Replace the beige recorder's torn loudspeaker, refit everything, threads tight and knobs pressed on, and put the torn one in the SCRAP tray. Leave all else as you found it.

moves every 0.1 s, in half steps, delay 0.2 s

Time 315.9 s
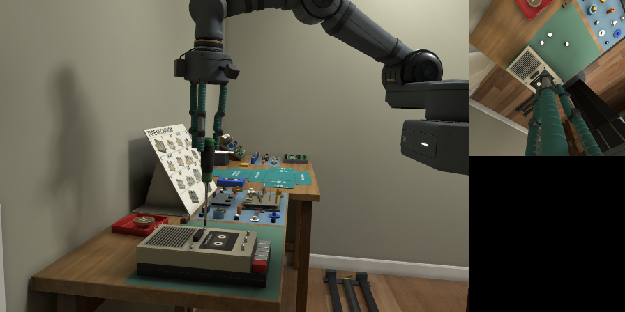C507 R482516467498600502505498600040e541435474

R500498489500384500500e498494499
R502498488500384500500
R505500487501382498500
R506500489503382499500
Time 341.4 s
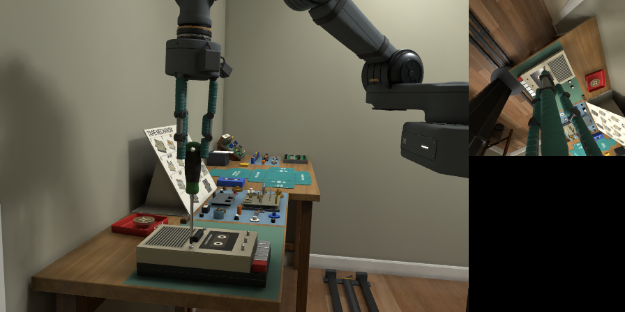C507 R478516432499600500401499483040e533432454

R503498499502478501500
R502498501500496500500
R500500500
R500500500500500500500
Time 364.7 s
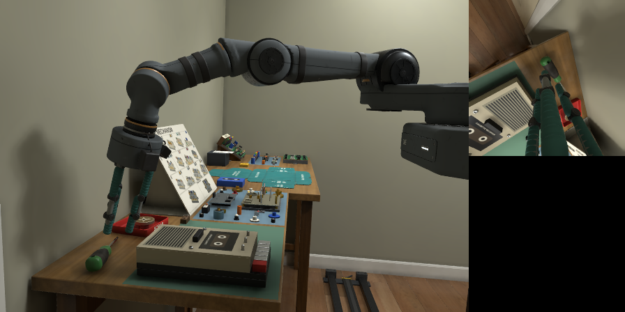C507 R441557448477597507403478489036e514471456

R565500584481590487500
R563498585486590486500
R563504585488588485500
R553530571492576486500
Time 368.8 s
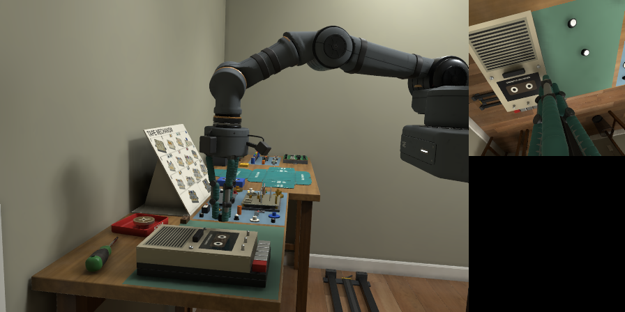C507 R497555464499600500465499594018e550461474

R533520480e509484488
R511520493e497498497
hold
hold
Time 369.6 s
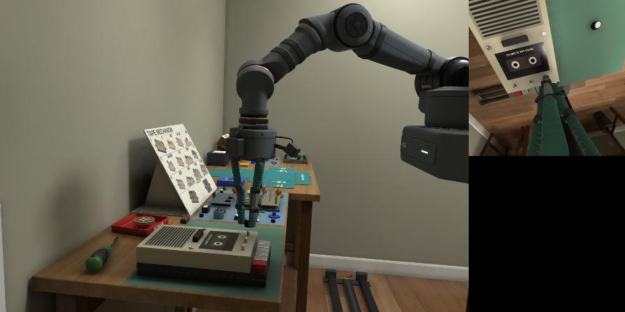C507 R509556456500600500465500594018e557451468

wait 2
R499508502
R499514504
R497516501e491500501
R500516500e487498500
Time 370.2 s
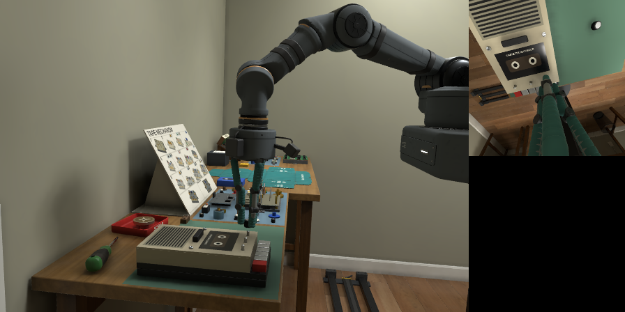C507 R509556456500600500465500594018e557451468

R500516500e492502499
R500516500e494502500
R500518500
hold
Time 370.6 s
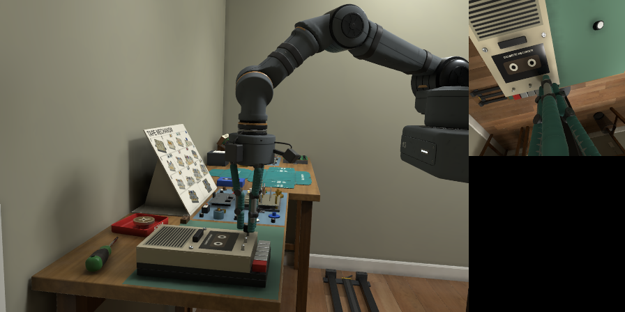C507 R509559457500600500465500594018e555451468

hold
hold
R500508500
R500516500
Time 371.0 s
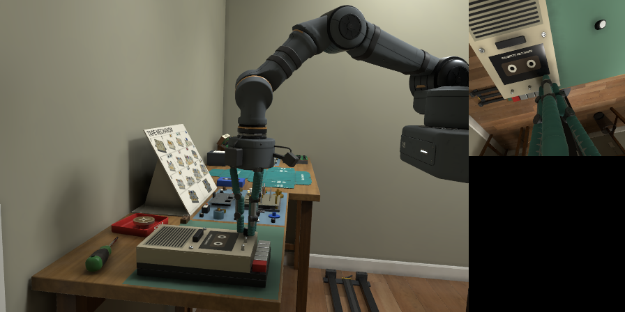C507 R509561457500600500465500594018e554452468

R500524500
R500530500
R500530500
hold
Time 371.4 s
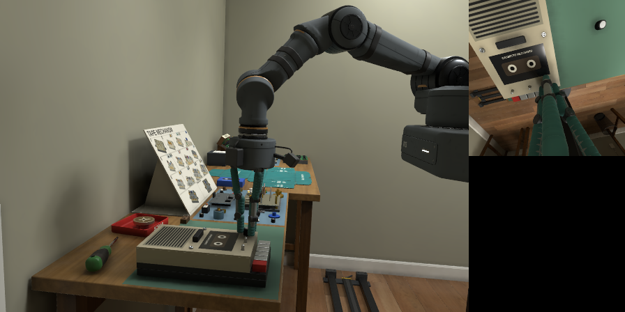C507 R509561457499600500465500594018e554452468

hold
R500518500
R500512500
R498504499
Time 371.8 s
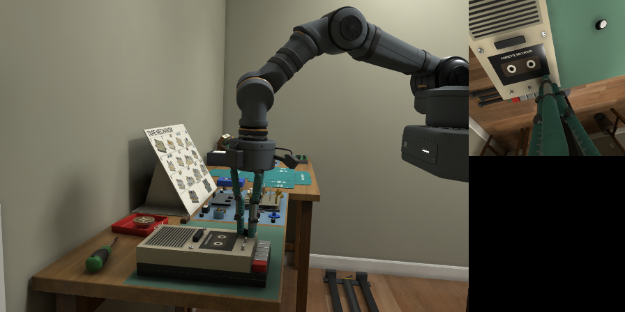C507 R509562457500600500465500594018e554452468

R500498500
hold
hold
hold
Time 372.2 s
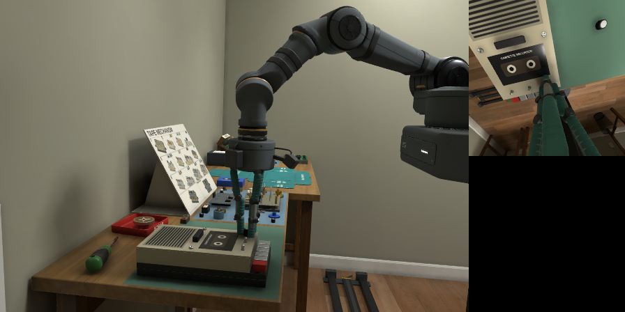C507 R509562457500600500465500594018e554452468

R500496500500500500514
hold
R500498500
hold
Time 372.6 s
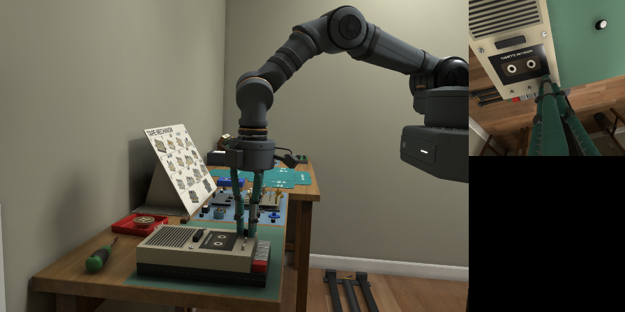C507 R509561457500600500465500594023e554452468

hold
hold
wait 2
R500482500
R497462501
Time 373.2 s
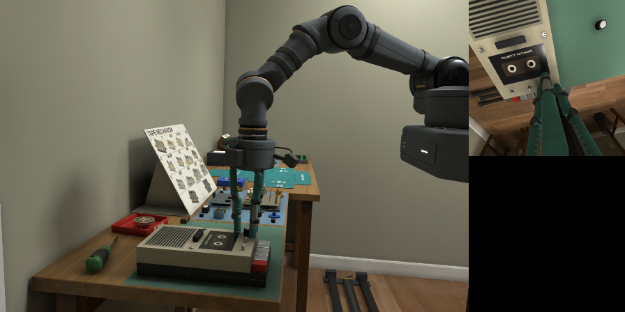C507 R509561457500600500465500594032e554452468

R488440510
R475432527
R450468550
R431518566
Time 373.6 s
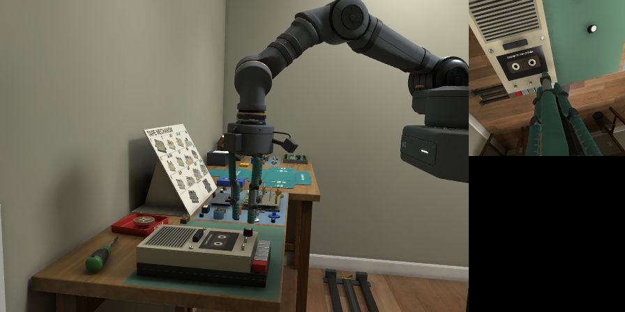C507 R507551458500600500465500594032e555447469

R422544574
R421548575
R424548574
R424548572
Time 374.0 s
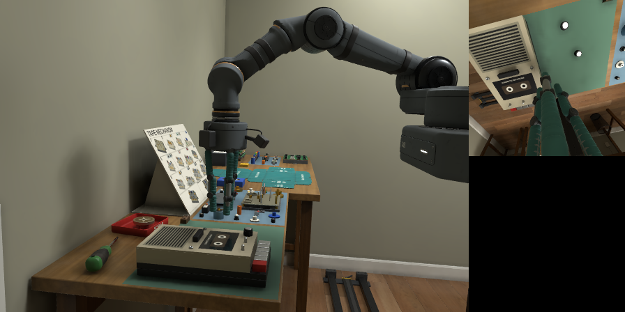C507 R492554473501600500465501594032e545451477

R424548572
R430544568
R447534551
R467522533e476536513
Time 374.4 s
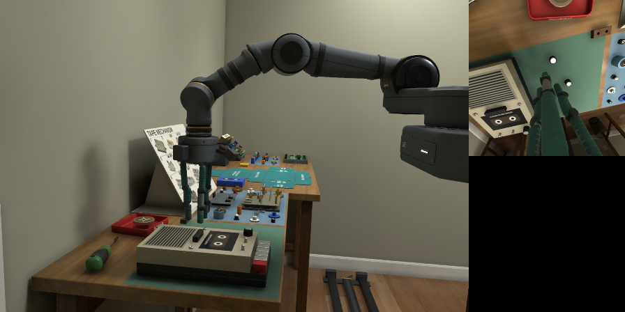C507 R476565489501600499465501594032e530463485

R483510517e493520506
Re499506502
R497500501
hold
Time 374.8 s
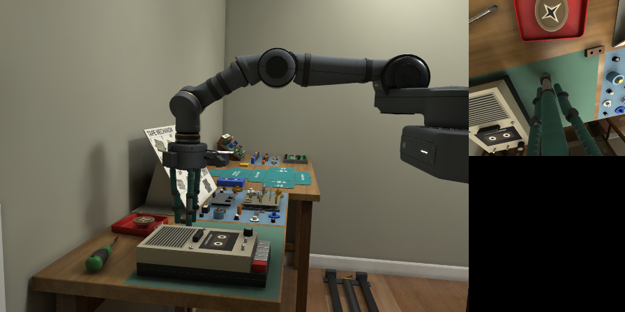C507 R470569495501600499465501594032e523471489

hold
R499516502
R499532504
R497540501
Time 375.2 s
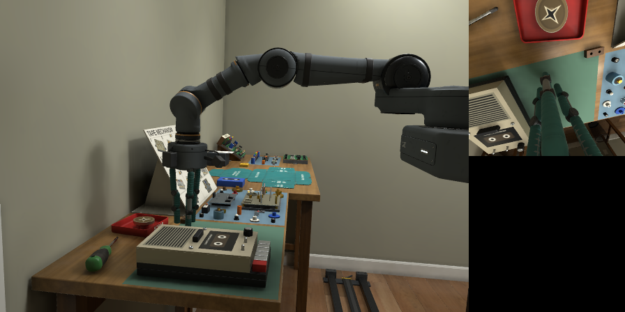C507 R470569495500600500465500594032e523471489

R498536499
R500522500
hold
hold
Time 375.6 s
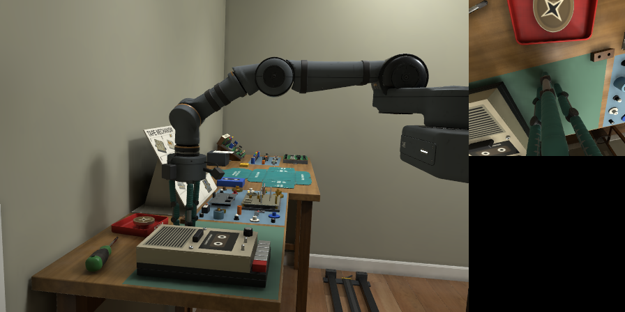C507 R470577495500600500465500594032e522477488

R500500500500500500477
hold
hold
hold
hold
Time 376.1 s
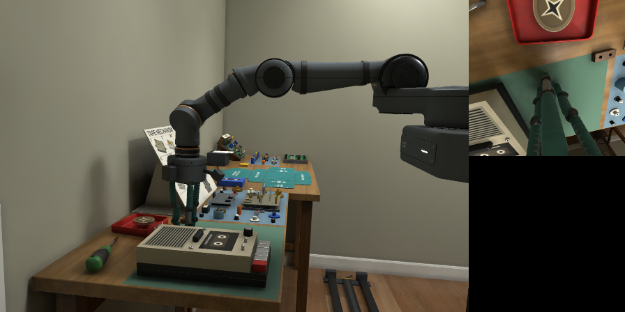C507 R470577495500600500465500594029e522477488

hold
hold
hold
hold
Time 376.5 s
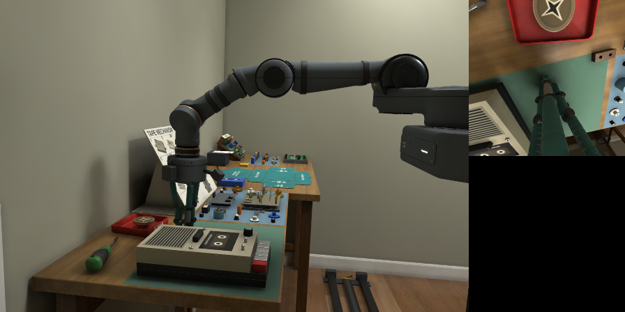C507 R470577495500600500465500594018e522477488

hold
R500480500
R504460495
R520440475
R536430454e539438480
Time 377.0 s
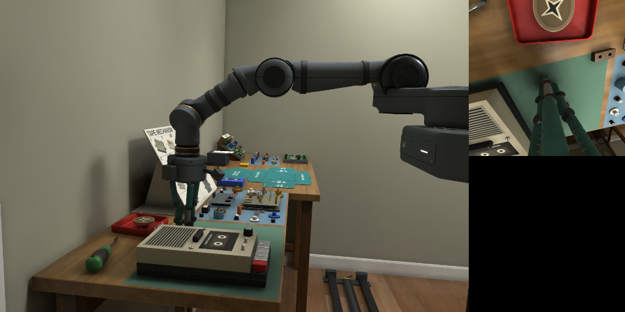C507 R469576495500600500465500594018e522476489

R553444430e552446468
R568468414
R573480405
R574482404
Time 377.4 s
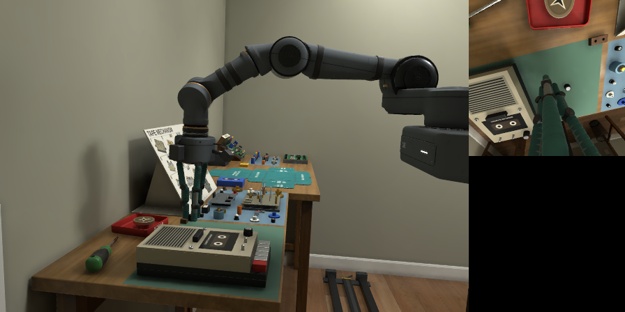C507 R477563486499600500465499594018e531464484

R573480405
R572480407
R570482408
R565484415
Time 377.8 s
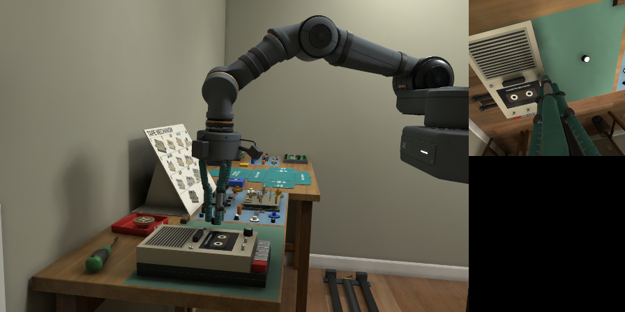C507 R492558465499600501465499594018e543455473

R548496439e536490466
R528506465
R510508484
R501506496498500499500
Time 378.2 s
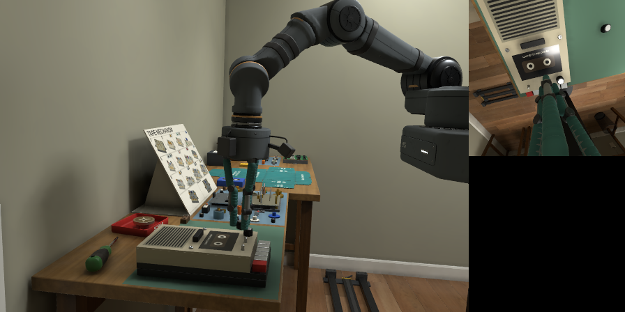C507 R506555448499600501465499594018e553449463

hold
hold
hold
hold
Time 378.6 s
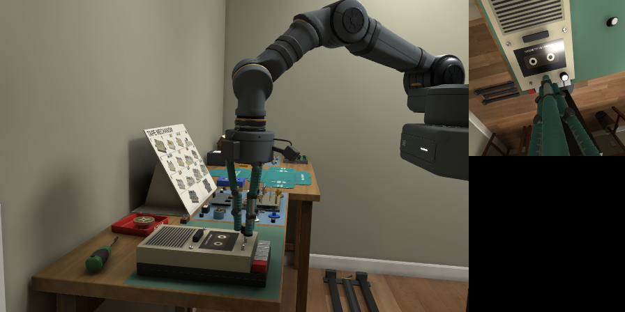C507 R507556446500600500465500594018e553450462

hold
hold
hold
R500506500
R500514500
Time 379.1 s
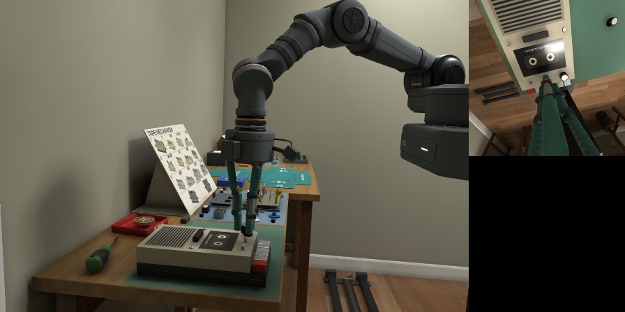C507 R507556446500600500465500594018e553450462

R498518499
R500516500
R500514500
R500516500
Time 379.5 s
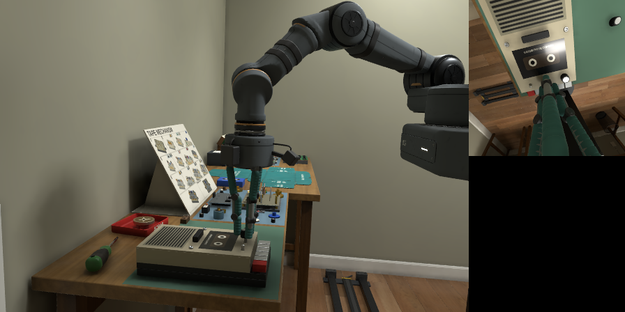C507 R507559446500600500465500594018e552451462

hold
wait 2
R500508500
R500500500
R500492500
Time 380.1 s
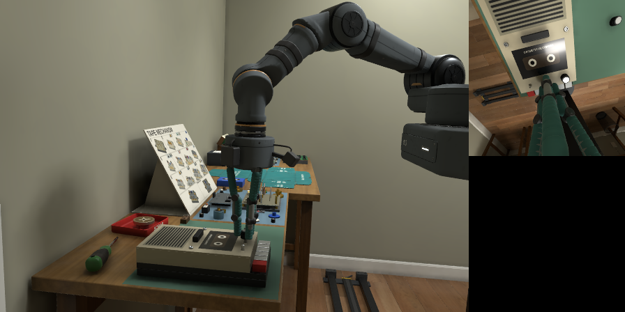C507 R507559446500600500465500594018e552452462

R500486500
R500488500
hold
hold
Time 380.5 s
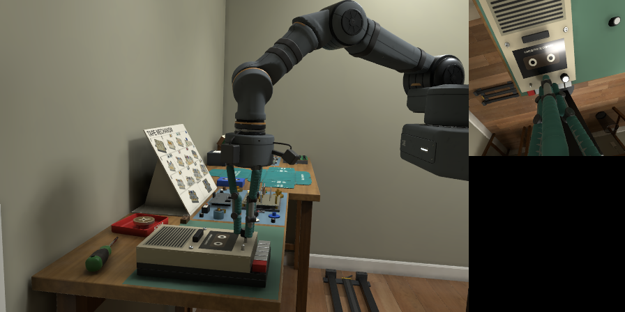C507 R507558446500600500465500594018e553450462

hold
hold
hold
hold
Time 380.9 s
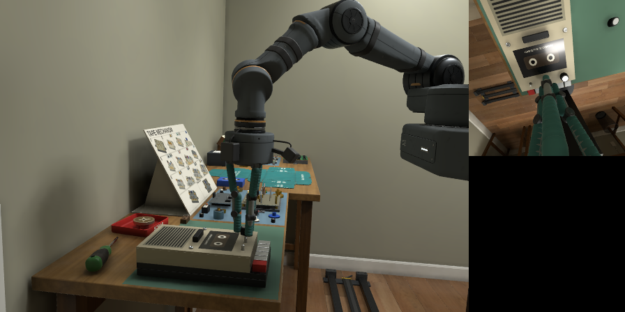C507 R507557446500600500465500594018e553450462

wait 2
R502506501
R502512501
R500514500
R498514499
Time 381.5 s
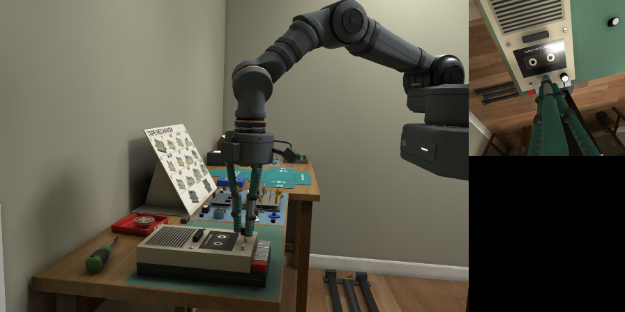C507 R507557446500600500465500594018e553450462

R500512500
R500514500
R500516500
hold
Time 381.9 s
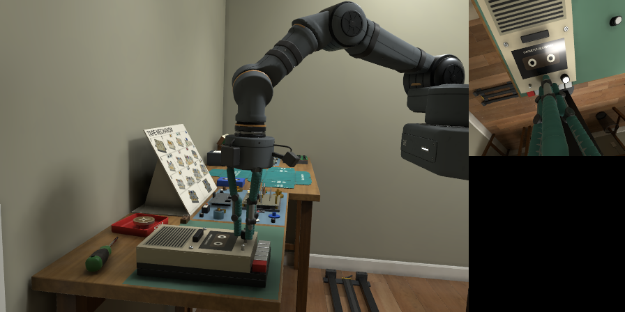C507 R507559446500600500465500594018e552451462

hold
R500508500
R500500500
R498486499
R500480500
